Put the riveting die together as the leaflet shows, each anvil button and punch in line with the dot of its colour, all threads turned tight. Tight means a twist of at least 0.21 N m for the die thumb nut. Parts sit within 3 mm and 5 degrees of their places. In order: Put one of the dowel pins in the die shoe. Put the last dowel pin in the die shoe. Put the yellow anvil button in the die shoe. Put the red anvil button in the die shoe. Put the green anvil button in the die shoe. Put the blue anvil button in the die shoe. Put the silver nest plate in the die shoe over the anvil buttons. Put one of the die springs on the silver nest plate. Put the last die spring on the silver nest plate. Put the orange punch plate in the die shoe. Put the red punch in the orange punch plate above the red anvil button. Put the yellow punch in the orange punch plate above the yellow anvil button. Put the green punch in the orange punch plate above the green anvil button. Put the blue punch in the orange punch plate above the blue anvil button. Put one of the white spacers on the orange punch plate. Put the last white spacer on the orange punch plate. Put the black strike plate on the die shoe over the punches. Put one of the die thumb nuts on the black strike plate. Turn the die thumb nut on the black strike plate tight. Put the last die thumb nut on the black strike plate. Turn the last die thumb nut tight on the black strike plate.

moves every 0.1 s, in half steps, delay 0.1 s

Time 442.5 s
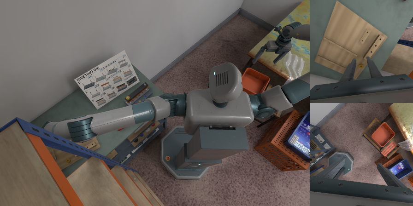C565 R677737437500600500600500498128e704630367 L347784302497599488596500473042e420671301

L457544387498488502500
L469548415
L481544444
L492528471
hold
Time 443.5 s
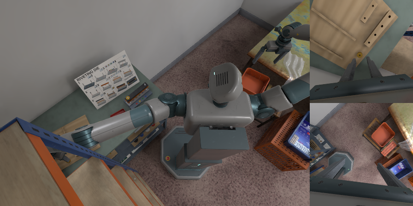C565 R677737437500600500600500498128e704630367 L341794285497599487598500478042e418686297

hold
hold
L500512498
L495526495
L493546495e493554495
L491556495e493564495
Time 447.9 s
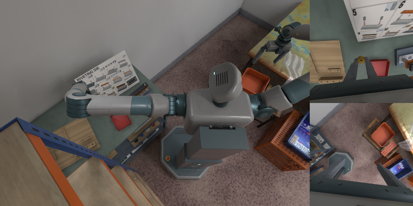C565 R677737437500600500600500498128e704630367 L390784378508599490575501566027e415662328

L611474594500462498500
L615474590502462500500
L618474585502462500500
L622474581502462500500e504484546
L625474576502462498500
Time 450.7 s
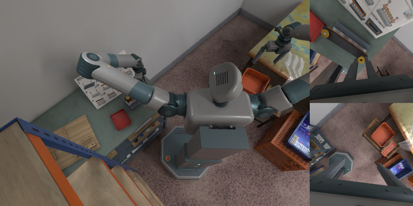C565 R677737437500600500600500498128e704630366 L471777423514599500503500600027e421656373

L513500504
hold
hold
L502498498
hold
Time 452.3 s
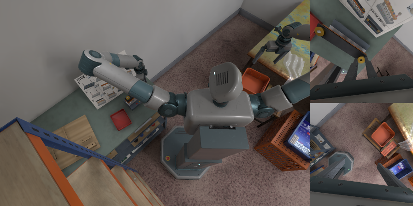C565 R677737437500600500600500498128e704630366 L473782424514599500503500600027e421658378

hold
hold
hold
hold
L500504498500500500515
hold
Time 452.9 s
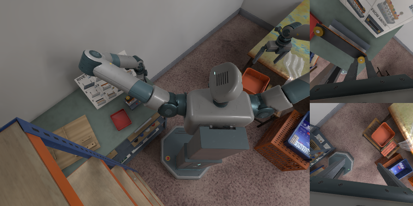C565 R677737437500600500600500498128e704630366 L473783424514599500503500600032e421659379

hold
hold
L500496498500500502500
L500496498501500506500
L498496498502500512500
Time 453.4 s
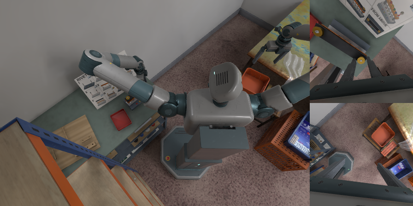C565 R677737437500600500600500498128e704630366 L473784424513599499503500600042e421659379

L496498499500500518500e538464545
L494498499501500520500
L494498499500500518500
L498498498502500512500
hold
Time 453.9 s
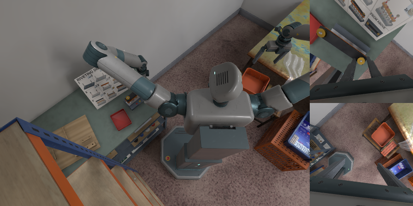C565 R677737437500600500600500498128e704630366 L472783424502600500503500600042e428653386

hold
hold
hold
L500498498
hold
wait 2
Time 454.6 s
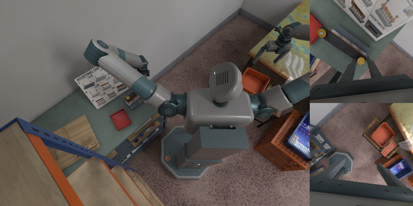C565 R677737437500600500600500498128e704630366 L472783424500600500503500600042e429652387

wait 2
L499498496500542500474
L499498496500586500500
L500498498500624500500e507494509
L500498498500636500500
L500498498500640500500
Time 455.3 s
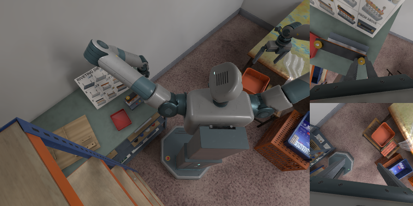C565 R677737437500600500600500498128e704630366 L472783424500600500538500593027e429652388

L500498498500640500500
L499498496500640500500
L499498496500640500500e507496505
L499498496500640500500
L499498496500640500500
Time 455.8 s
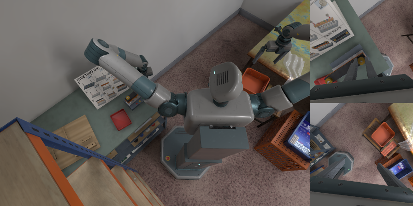C565 R677737437500600500600500498128e704630366 L472783424500600500598500521027e430651388

L499498496500640500500e507496505
L499498496500642500500
L499498496500642500500
L499498496500640500500e505496505
L497498496500640500500
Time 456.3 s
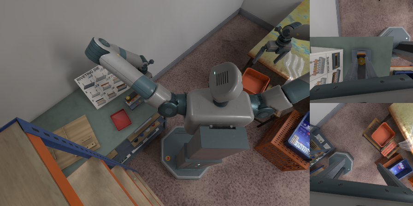C565 R677737437500600500600500498128e704630366 L472783424500600500571500430027e431651389

L497498496500640500500
L498498498500640500500
L498498498500640500500e505496505
L498500498500640500500
L498500498500642500500
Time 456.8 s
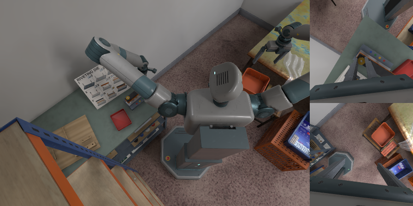C565 R677737437500600500600500498128e704630366 L472783424500600500482500402027e431650389

L498500498500642500500
L498500498500642500500
L498500498500640500500e507496505
L498500498500632500500
L498500498500596500500
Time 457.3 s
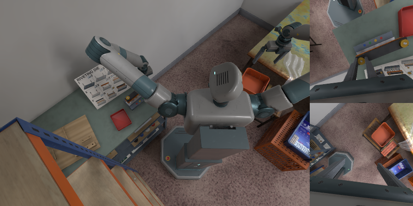C565 R677737437500600500600500498128e704630366 L472784424500600500405500470027e432649390

L500498498500554500500
hold
hold
L500498498500502500500
hold
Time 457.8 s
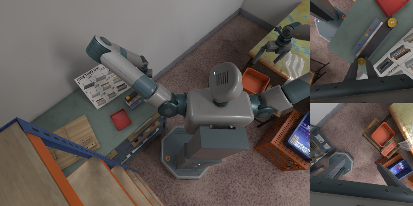C565 R677737437500600500600500498128e704630366 L472784424500600500400500502027e432649390

hold
L500498498500456500514
L500498498500412500500
L500500498500376500500e498502502
L500500498500364500500
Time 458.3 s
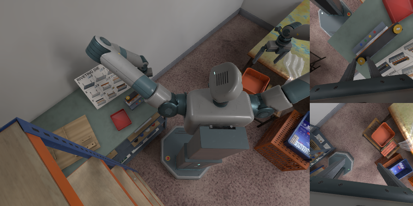C565 R677737437500600500600500498128e704630366 L472784424500600500403500476041e432649390

L500500498500362500500
L500498498500360500500
L500498498500360500500
L500498498500360500500e501500504
L500498498500360500500
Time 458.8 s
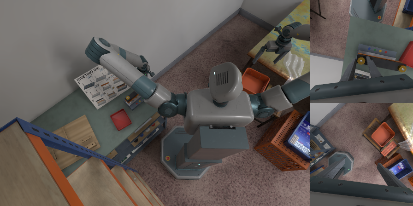C565 R677737437500600500600500498128e704630366 L472784424500600500465500406041e431650389

L500498498500360500500
L500498498500360500500
L500498498500360500500
L502498498500360500500
L502500498500360500500e501502506
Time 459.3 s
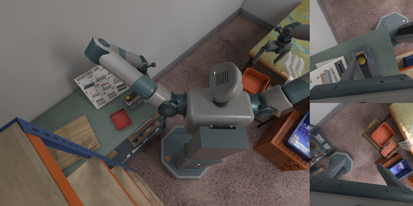C565 R677737437500600500600500498128e704630366 L472783424500600500566500425041e430651388

L502500498500360500500
L500500498500360500500
L500498498500358500500
L500498498500358500500e500504500
L500498498500360500500
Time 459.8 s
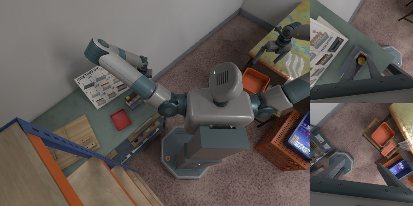C565 R677737437500600500600500498128e704630366 L472784424500600500599500514041e429652388

L499498496500360500500
L502498498500360500500
L502498498500360500500
L500500498500360500500e496504503
L500500498500366500500
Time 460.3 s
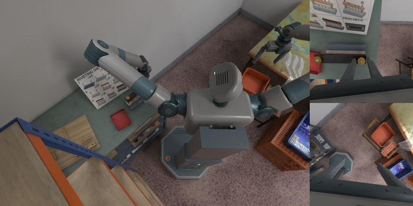C565 R677737437500600500600500498128e704630366 L472784424500600500553500585041e429652388

L500498498500402500500
hold
hold
hold
hold
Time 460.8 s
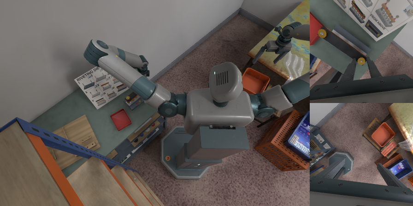C565 R677737437500600500600500498128e704630366 L472784424500600500503500600041e429653388

hold
L500500498502544500475
L500500498502586500500
L502500498500622500500
L502500498500636500500e509492509
L501500496500640500500
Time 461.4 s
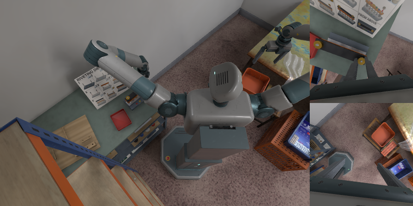C565 R677737437500600500600500498128e704630366 L472784424500600500538500593027e429653388

L501500496500640500500
L499500496500640500500
L499500496500640500500
L499500496500640500500
L499500496500642500500
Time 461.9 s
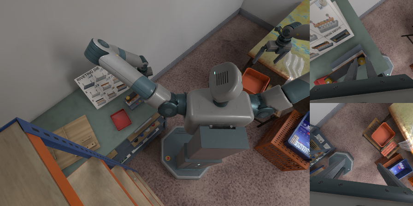C565 R677737437500600500600500498128e704630366 L472784424500600500598500521027e430651388

L499500496500640500500
L499500496500640500500e509494511
L499500496500640500500
L497500496500642500500
L497500496500642500500
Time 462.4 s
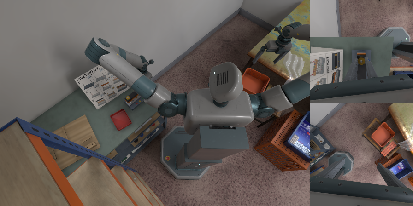C565 R677737437500600500600500498128e704630366 L472784424500600500572500430027e431651389

L497500496500640500500
L497500496500640500500
L497500496500640500500e507496507
L498500498500640500500
L498500498500640500500
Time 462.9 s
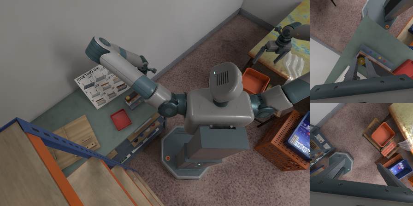C565 R677737437500600500600500498128e704630366 L472784424500600500472500404027e432650390

L498500498502640500500e507496507
L498500498502642500500
L498500498502642500500
L498500498500634500500
L498500498500596500500
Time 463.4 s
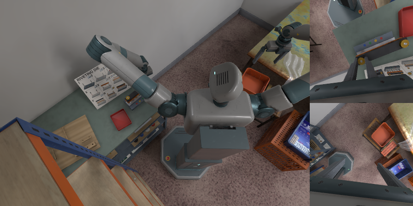C565 R677737437500600500600500498128e704630366 L472784424500600500408500461027e433649390

L498500498500554500500
hold
hold
hold
hold
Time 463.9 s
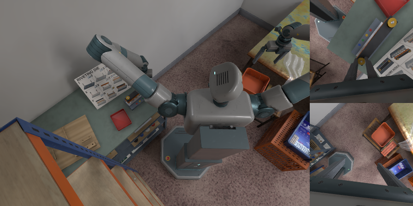C565 R677737437500600500600500498128e704630366 L472784424500600500400500502027e433649391

L500500500500456500514
L500500500500412500500
L500500498500376500500
L500498498500364500500
L500498498502362500500
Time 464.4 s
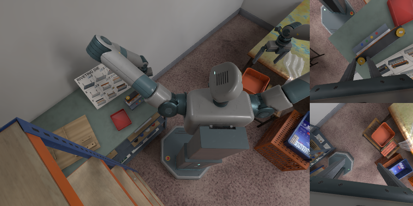C565 R677737437500600500600500498128e704630366 L472784424500600500406500467041e432649391

L502498498502360500500e500502500
L502498498500360500500
L500498498500360500500
L500498498498360500500
L500498498500360500500
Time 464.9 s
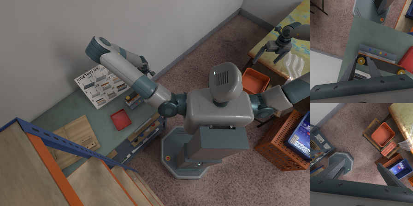C565 R677737437500600500600500498128e704630366 L472784424500600500474500403041e431650389

L500498498500360500500
L500498498500360500500
L500498498500360500500e501502504
L502500498500360500500
L502500498500360500500
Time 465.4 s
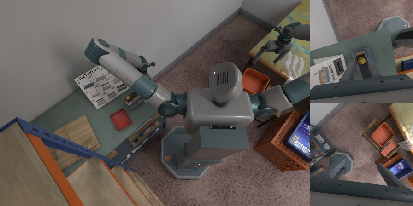C565 R677737437500600500600500498128e704630366 L472784424500600500573500432041e430651389

L502500498500358500500
L500498498500358500500e498506500
L499498496500360500500
L499498496500360500500
L500498498500360500500
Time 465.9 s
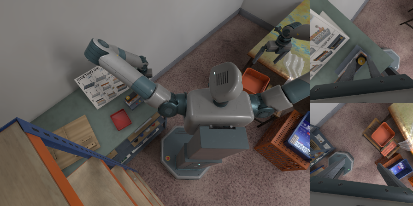C565 R677737437500600500600500498128e704630366 L472784424500600500599500514041e429652388

L500498498500360500500e498504502
L500498498500360500500
L500498498500360500500
L502500498500366500500
L502500498500402500500
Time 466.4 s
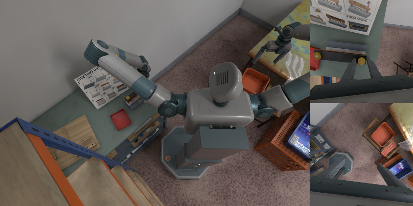C565 R677737437500600500600500498128e704630366 L472784424500600500535500594041e428653388

hold
L500498498
hold
hold
hold
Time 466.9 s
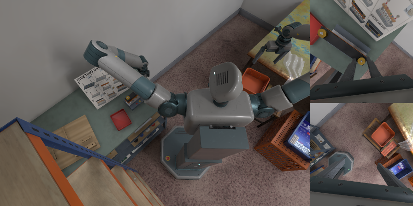C565 R677737437500600500600500498128e704630366 L472784424500600500503500600041e428653388

hold
L500498498502544500475
L500498498502586500500e507494505
L500498498500622500500
L502500498500636500500
L502500498500640500500
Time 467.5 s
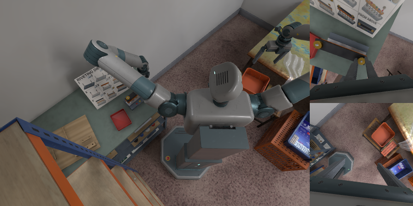C565 R677737437500600500600500498128e704630366 L472784424500600500538500593027e429653388

L501500496500640500500
L499500496500640500500
L499500496500640500500
L499500496500640500500
L499500496500640500500
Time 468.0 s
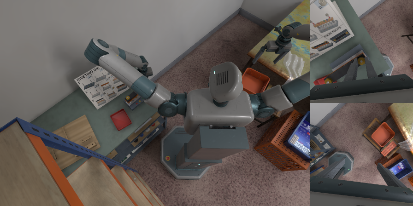C565 R677737437500600500600500498128e704630366 L472784424500600500599500511027e430652389

L499500496500642500500
L499500496500642500500
L499500496500642500500
L497500496500640500500
L497500496500640500500
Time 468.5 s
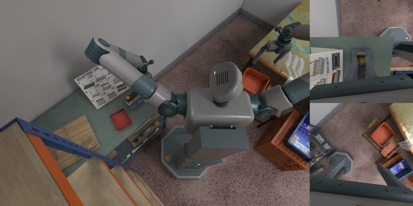C565 R677737437500600500600500498128e704630366 L472784424500600500571500430027e430651389

L497500496500640500500
L497500496500640502500e511492511
L497500496500640502500
L498500498500640502500
L498500498500640500500
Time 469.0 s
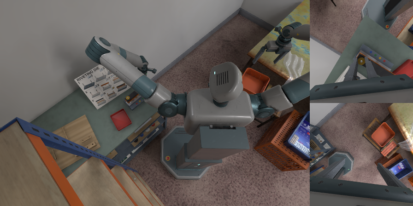C565 R677737437500600500600500498128e704630366 L472784424500600500472500404027e432650390

L498500498500640500500
L498500498500640500500
L498500498500640500500e507494507
L498500498500634500500
L498500498500598500500
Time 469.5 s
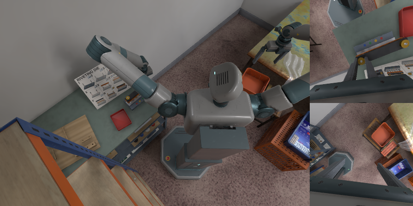C565 R677737437500600500600500498128e704630366 L472784424500600500408500460027e432649391

hold
hold
L500500498500506500500
hold
hold
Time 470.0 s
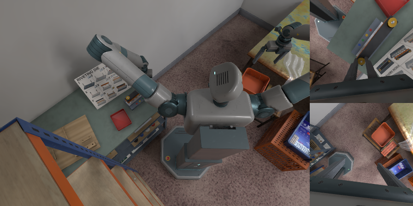C565 R677737437500600500600500498128e704630366 L472784424500600500400500502027e433649391

L500500500500456500514
L500498500500412500500
L500498498500376500500
L500498498500364500500e498502498
L499498496500362500500
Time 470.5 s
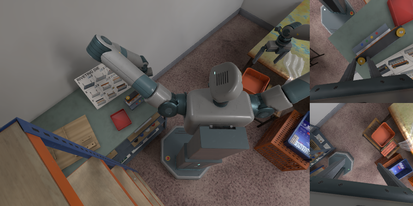C565 R677737437500600500600500498128e704630366 L472784424500600500409500458041e432649390

L500498498500360500500
L500498498500360502500
L500498498500360502500
L500498498500360500500
L500498498500360500500
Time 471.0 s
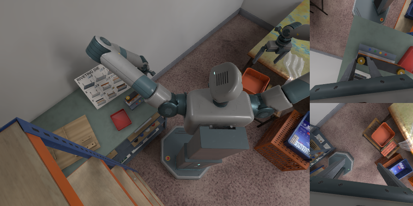C565 R677737437500600500600500498128e704630366 L472784424500600500484500401041e432650390

L500498498500360500500
L500498498500360500500
L502500498500360500500
L502500498500360500500
L502498498500360500500e501502506
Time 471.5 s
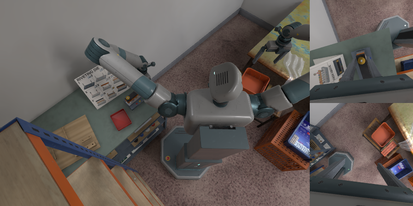C565 R677737437500600500600500498128e704630366 L472784424500600500573500432041e430651389

L500498498500358500500
L500498498500358500500
L500498498500360500500
L500498498500360500500
L500498498500360500500e500504502
